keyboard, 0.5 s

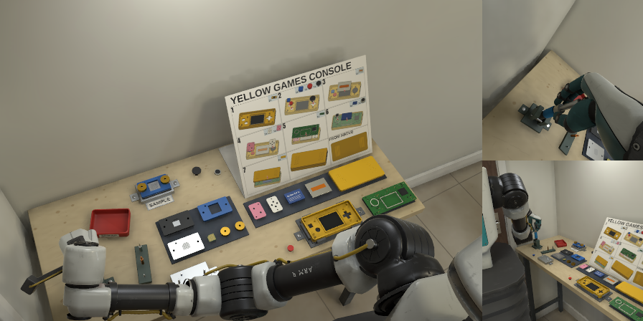R -317 1053 480, 0 100 0, -49 0 87, 10, tips 15 33 124, 24 58 126, 6 58 126, -10 41 63, -21 40 56. Base. Camera 1993, 3 80 60, 100 -4 0

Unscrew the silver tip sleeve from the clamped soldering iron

> w2 q53 x10 thumb -1 2 -1 index -1 -2 -1 ring 0 0 -3 little 0 1 -3
